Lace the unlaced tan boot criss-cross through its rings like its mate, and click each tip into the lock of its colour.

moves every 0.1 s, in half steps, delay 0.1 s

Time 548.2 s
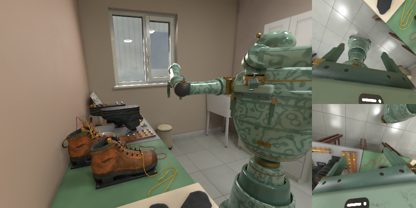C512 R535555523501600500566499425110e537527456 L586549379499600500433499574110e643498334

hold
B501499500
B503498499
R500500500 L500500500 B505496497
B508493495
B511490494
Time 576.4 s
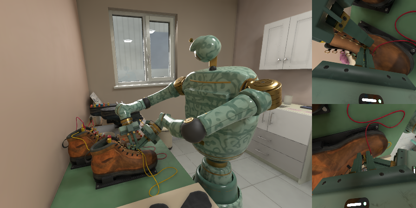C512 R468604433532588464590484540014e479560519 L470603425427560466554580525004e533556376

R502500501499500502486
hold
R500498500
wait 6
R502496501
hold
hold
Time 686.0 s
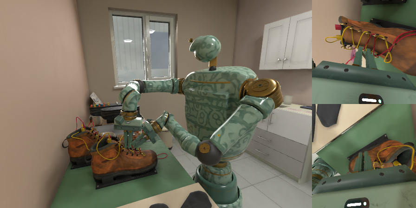C512 R467575392490598483401491506004e470522475 L469593416421551466550586511012e547578373

R502376497449518512500 L503498499
R503376499449518512500
R503372499447518511500e495494555
R504370498447518511500e497498549
R504364498450516510500
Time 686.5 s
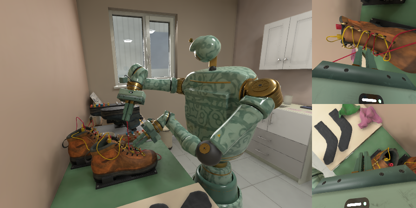C512 R467547391476582448404488526004e468519489 L469593416421551466550586512012e547578373

R504364498453516509500
R503366495457514510500
R505368491464512509500
R507366488472508509500
R507362483476506509500
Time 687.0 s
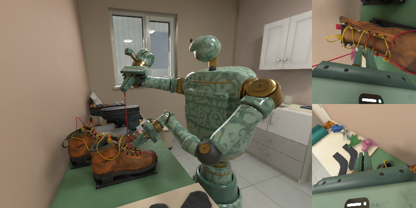C512 R467512391461554425410495543004e468512493 L469593416421551466550586511012e547578373

R510362483480504507500
R510364483483504506500
R508364482484504507500
R508368482488504505500
R507370483488504505500
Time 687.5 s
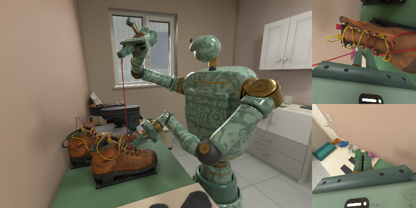C512 R468483387457543421412498547004e472499487 L469593416421551466550586512012e547578373

R509372485488504505500
R509380485488504505500
R508386486488504505500
R507404488488502505500
R507428492491502504500
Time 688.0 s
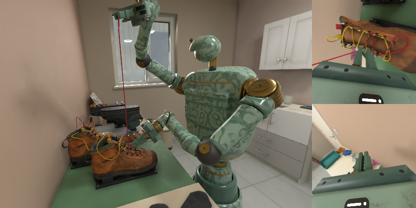C512 R469451382453536419413501550004e485480476 L469593416421551466550586512012e547578373

R505458496
R503480499
hold
hold
hold
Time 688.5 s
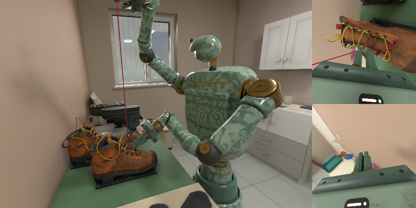C512 R469443382452533418414501551004e488477475 L469593416421551466550586512012e547578373

R503498499
R501504498499502497500 L503494502502502501500
R498520499498506492500 L506484506505502503500
R495544501497512485500 L508476510509502508500
R489572503498520476500 L509476512511502509500
R484602500498526468500 L507480509508502507514
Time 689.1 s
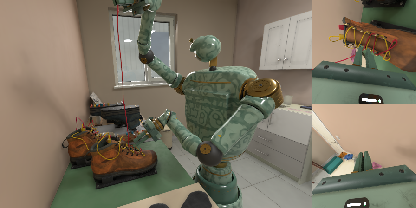C512 R469448382451535420416506554004e486479475 L470590417419550469548587514012e548579372

R482616499496532463500e472542497 L503488502502502504500
R482616499497534459500e475544492 L502496501
R483616501497534459500e480534495
R485616503497534459500e485524503
R485616505497534459500e484530500
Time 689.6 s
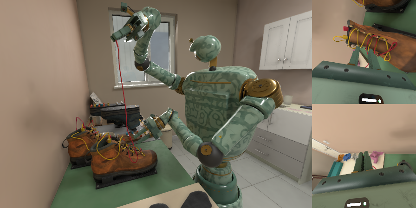C512 R464480382444552435445535576004e478490476 L471587418417548471545588516026e548579372

R485614505498534457500
R487616506498534457500e484536495
R490616508496536456500e484538495
R491614511496536456500e481550496
R493614512496536456500e481558496
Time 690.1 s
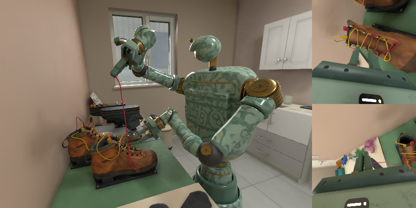C512 R460510383450571451489551585004e474501475 L471587418417548471545588516026e548579372

R495616513497536454500
R497614517497536454500
R499614518497536454500
R499612521497538454500
R500610523495538453500
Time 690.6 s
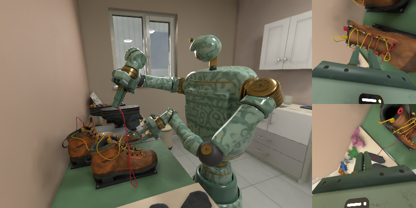C512 R459538387467586461533549581004e470516475 L471588418417548471545588516026e548579372

R502606529495538453500
R503604539496538451500
R503594553496538451500
R506582569496538451500
R509572580497536454500 L498498499
